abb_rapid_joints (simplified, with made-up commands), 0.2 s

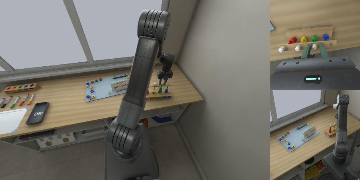R joints 35 47 81 0 52 -29, 458 -365 154, 0 0 -100, -11 -99 0, 32. Torso joints 485. Base. Head -11 49. Camera -92 -17 764, 64 -13 -75, -20 -98 0
MoveAbsJ [35.4,46.7,80.8,-0.4,52.5,-28.6], v10, fine, tool0;
g_MoveTo 31.9;
Set_torso [485.3];
Set_base [0.0,0.0,0.0];
Set_head [-11.5,48.9];

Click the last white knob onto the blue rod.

MoveAbsJ [35.4,46.1,80.6,-0.4,53.3,-28.6], v20, fine, tool0;
